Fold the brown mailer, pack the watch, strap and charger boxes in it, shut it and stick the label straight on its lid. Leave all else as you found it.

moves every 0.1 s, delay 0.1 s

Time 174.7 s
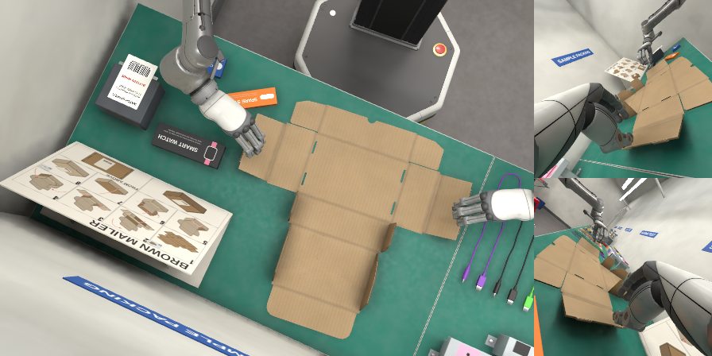C582 R484837318528586457565450443029t515529634i525574635m506574635r489574631e463796437 L607837275452586484587549504029t515471634i525426635m506426635r489426631e699796354

R498503502499500500500t500499500
R500499502
R501499502500500500500
hold
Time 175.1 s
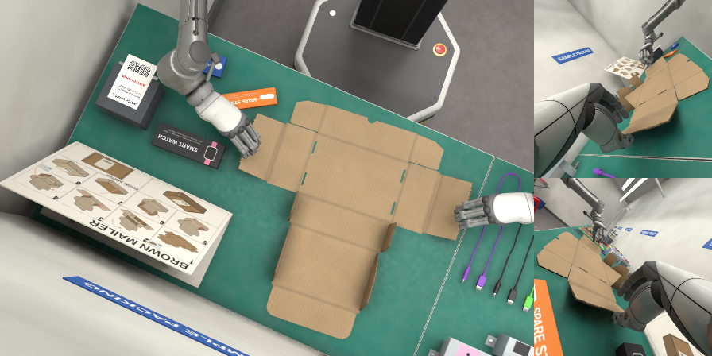C582 R482841319528586456565450443030t515528634i525574635m506574635r489574631e464797438 L609840274451586484587550504030t515473635i525426635m506426635r489426631e698797355

hold
R500500500 L500500500
hold
L500500501
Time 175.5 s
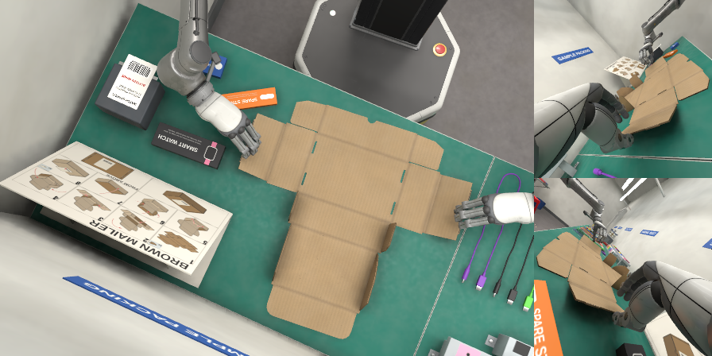C582 R482841319528586457565450443030t515528634i525574635m506574635r489574631e464797437 L609841274451586484587550504030t515473635i525426635m506426635r489426631e698797355

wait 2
R503512501499500499500 L498513503500500501500
R508523501 L494524506500500502500
R517520498 L485520508500500501500
R524507494501500501500 L476506509500500499500
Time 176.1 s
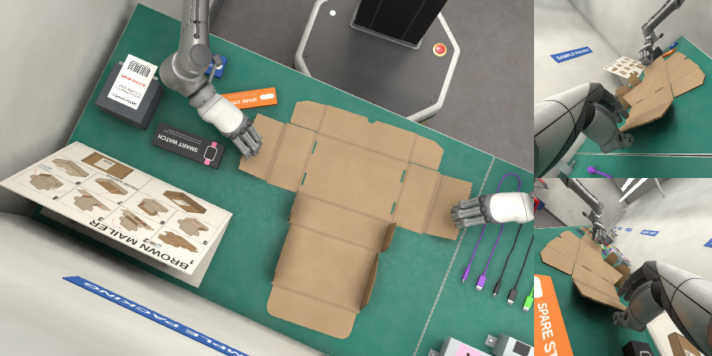C582 R484846319529585456564449443030t515528634i525574635m506574635r489574631e467799437 L608846275450585484586551504030t515473635i525426635m506426635r489426631e696800356

R530498491502500503500 L470498511500500496500
R533493490502500504500 L468494512500500496500
R530482491 L471482510500500497500
R525470492t500501500 L475470508
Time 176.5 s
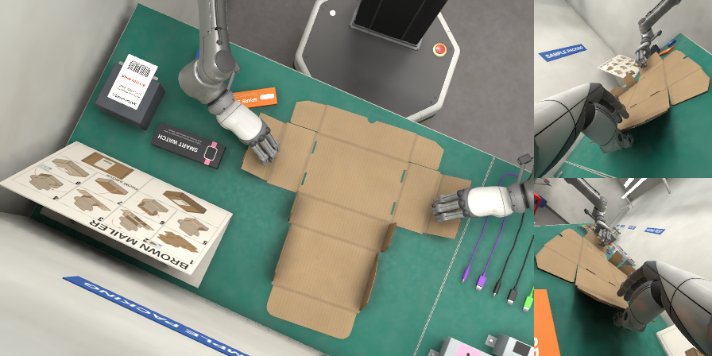C582 R495847315526587458566452442031t515527634i525574635m506574635r489574631e469801434 L597847279453587484588548504030t515473635i525426635m506426635r489426631e692802356

R524465493499501498500 L477465509500500502500t500498499
R527466493498500497500t501504500 L474466511500500505500
R531471492496500495500t501506499 L470471512499500507500t501493499
R531477491495500494500t501507499 L470477512499500507500t501493499
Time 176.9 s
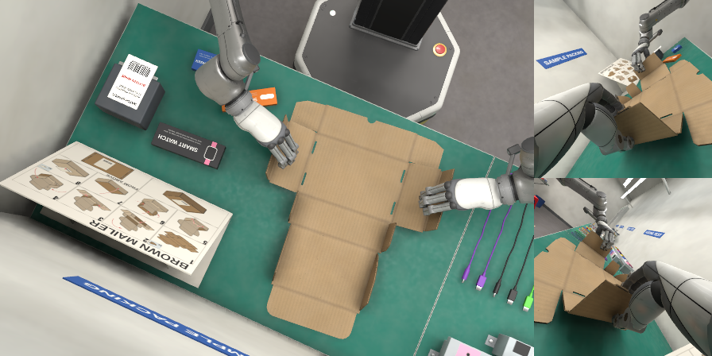C582 R505834311527587458565451442035t514523635i525574635m506574635r489574631e469801432 L587834282452587484587549504034t514477635i525426635m506426635r489426631e691802354

R521488494t501507499 L479488509500500505500t501493499
R511498498i500498500 Li500502500
R503503500t500507499i500497500m500499500 Lt500493499i500504499m500501500
Rt500506499 Lt500495499
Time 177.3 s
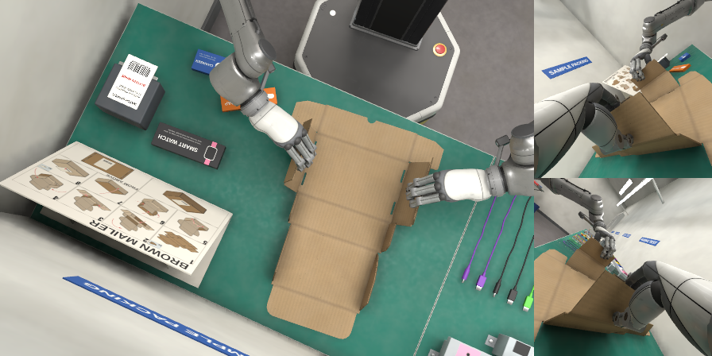C582 R513827309530583454563446444030t515528634i525574635m506574635r489576632e472803430 L579827285448584483584554503029t515472634i525427635m506426635r489424632e687804354

Rt500505499 L499503501
Rt500503500 Lt500498500
Rt500503499i500499499 Lt500497500i500501500m500501500
Rt500503500m500499500 Lt500497500
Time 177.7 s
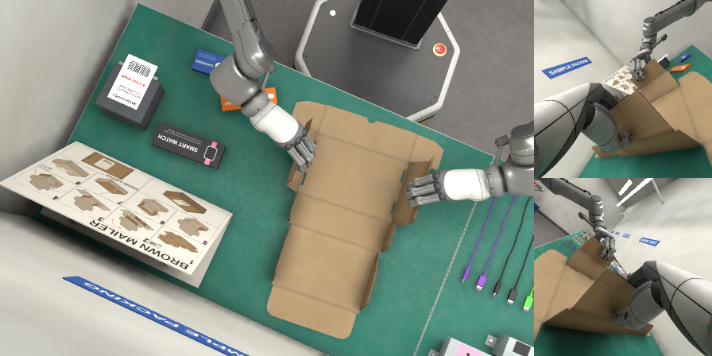C582 R513827309531583454563446444025t515531633i525571635m506573635r489577632e472803430 L578827286447583484584554503024t516469633i525430634m506427635r489424632e687805354

Rt500502500 Lt500498500
Rt499500500i500501500 Lt499499500i500499500
Rt499499500i500502501m500501500 Lt499501500m500499500
Rt499498501i500503501r500499500 Lt499503500i500498500r500501500
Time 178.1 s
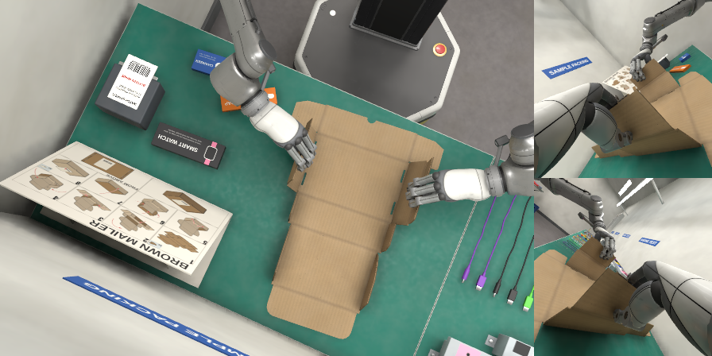C582 R513827309531583454563446444024t516532633i525570634m506572635r489576632e472804430 L578827286447583484584554504022t516468633i525430634m506428635r489424632e687805354

R497504502501499500500 L503505500500501500500t499504501i500498501
R492506505501497501500m500501500r500499500 L509506500500503499500
R485509511502493502500t500499500 L519509500500507497500t500499500r500501500
R480511518502490503500t500498500r500499500 L527510503500510496500t500500501i500498500m500499500e516485489
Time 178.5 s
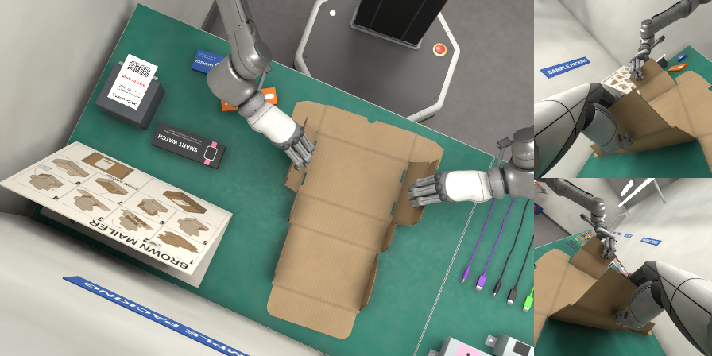C582 R511829310531584456565447446028t515529634i525573635m506574635r489575632e471803430 L581829285448584485585553501029t515473634i525428635m506427635r489425632e688804354

R480511526503487504500 L531511510500513495500e518484492
R488507522502489503500t500499500 L522507512500511496500
R496502512 L510503508
hold
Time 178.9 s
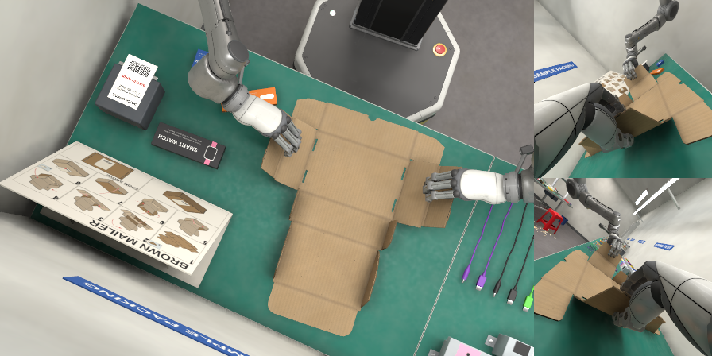C582 R505833318534587463575452455030t515527634i525573635m506574635r489574632e464796433 L591833289451587492587548488030t515473635i525426635m506426635r489426631e695798351

Rt500501500 Lt500500499
R500500501 L501500501
R499501507500497501500 L506501505500503499500
R497504515501494502500 L511503510500506498500
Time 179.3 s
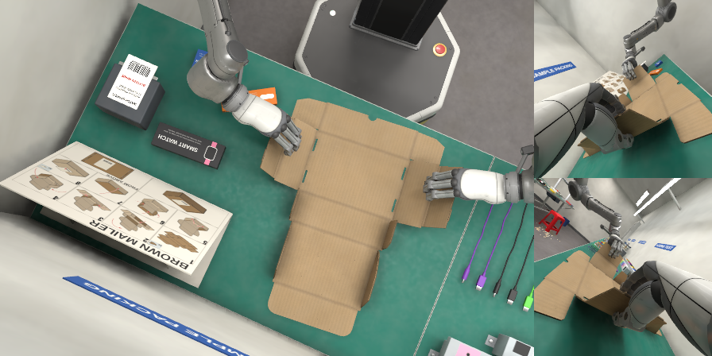C582 R505833319534587463575452455030t515527634i525573635m506574635r489574632e463796433 L591834289451587493587548488030t515473634i525426635m506426635r489426631e695798351

R501507528501491502500 L515506522500508498500
R507509539501489501500 L517508534500510498500
R514509544501490501500 L516508542499510499500
R516510542500492501500 L512509543499508500500
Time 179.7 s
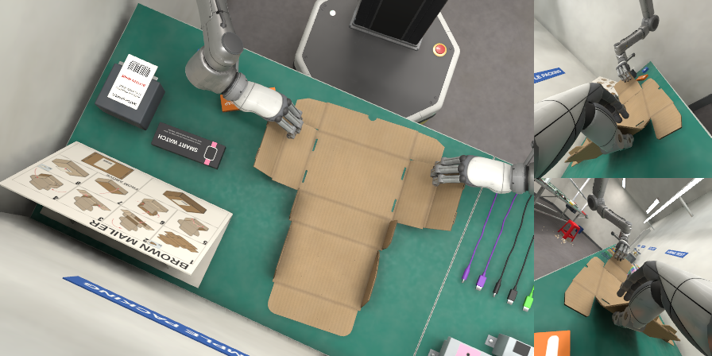C582 R507837331536588469581454465030t515528634i525573635m506574635r489574632e462794438 L597837299453588498586545477030t515473634i525426635m506426635r489426631e700795354

R516514531498495501500 L505514535498505501500
R514518519496499501500 L500519524497502501500
R510518508497501501500 L497518513497499501500
R507514504498501501500 L497514507497499501500
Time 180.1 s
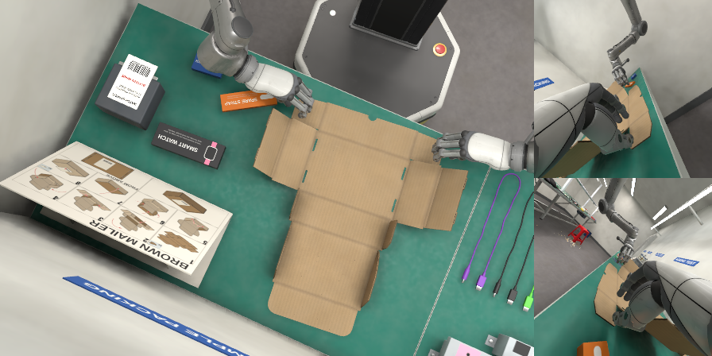C582 R513843342536587467584455470030t515528634i525573635m506574635r489574632e464795447 L599843311452588497584545470030t515473634i525426635m506426635r489426631e704796363

R504512501 L497513504
R504514501499500500500 L497514503
R506510499 L495510503
R508504498 L492504503
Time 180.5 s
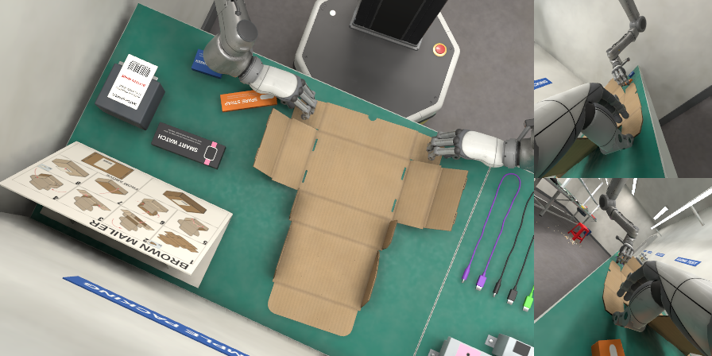C582 R515849342535587466584454471029t515529634i525573635m506574635r489574632e468798448 L598848313451587495584546470029t515472634i525426635m506426635r489426631e702798366

R509502498 L490502504t500501501
R510502497t500498500 L490502504t500501501
R510502497 L489502504
R509501497t500503500 L490502503
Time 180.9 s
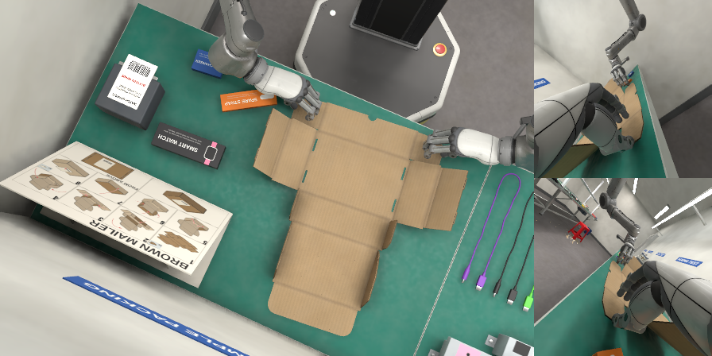C582 R517848341534588466585456470034t514523634i525573635m506574635r489574632e469798447 L596848314452588494585544470035t514477634i525426635m506426635r489426631e701799366

R507499497t501506500 L492500502t501493500
R506496497t502509500 L493497501501500502500t502490499
R505493497t502512499 L494494501t502487499
R505490498t503515499 L495491502t503484498
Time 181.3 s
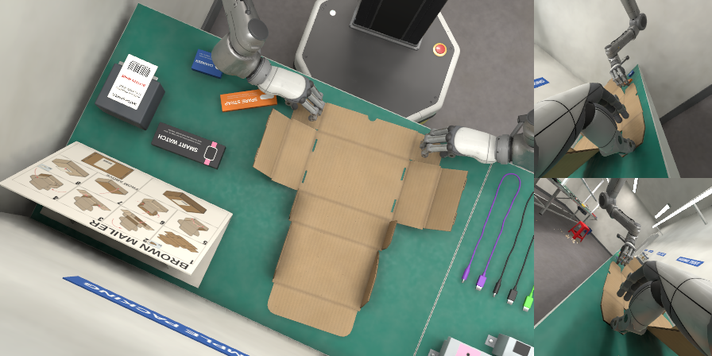C582 R519847341534588466585456470041t513517635i525573635m506574635r489574632e469799447 L594847314453588494585544470040t513483635i525426635m506426635r489426631e700799366

R505489500t503519498 L496489503t503481498
R506489500t504522497 L495489504t504478497
R507489500t504524496 L494490504t504476496
R507490499t505527496 L493491504t505474495
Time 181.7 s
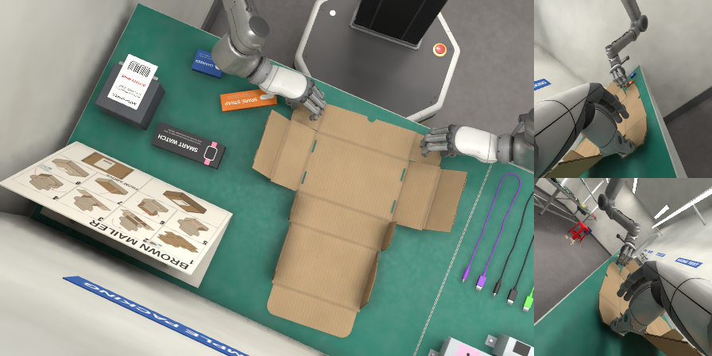C582 R519843340534588466585456470042t513515635i525573635m506574635r489574632e468798447 L593843314452588494585544470041t513484635i525426635m506426635r489426631e701799365

R507494499t505529495 L494494504t505472495
Rt506530494 Lt505470494
Rt506532493 Lt506469493
Rt506533492 Lt506467492
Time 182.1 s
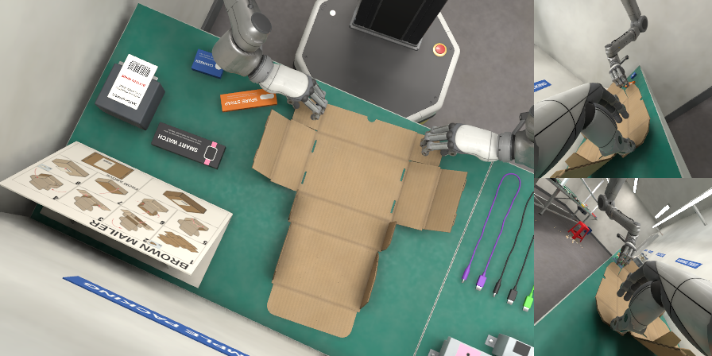C582 R520841340533588466585457470040t513517635i525573635m506574635r489574632e467797447 L593841314453588494585543470040t513482635i525426635m506426635r489426631e701798364

Rt506534491 Lt506466492
Rt507535491 Lt506465491
R507501500t507536490 L495500504t507465490
R505499501 L497499503t507464490
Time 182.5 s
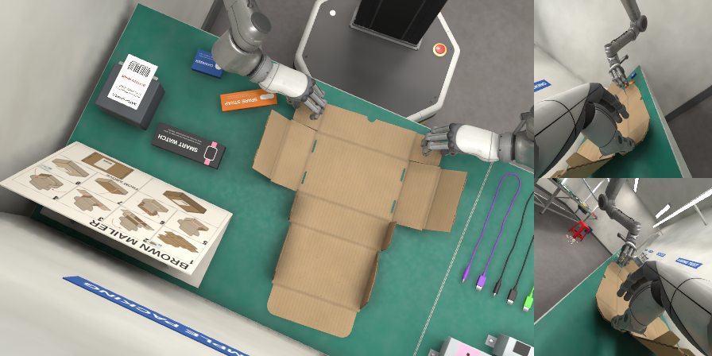C582 R519840340532588466585457470037t514521635i525573635m506574635r489574632e467797447 L593841314453588493585543470037t514480635i525426635m506426635r489426631e702798364

R501498502 L501498502
R491501506t506532490 L511501499t506468490
R484508509 L518507498
R488516507t503516494 L514516499t503484493
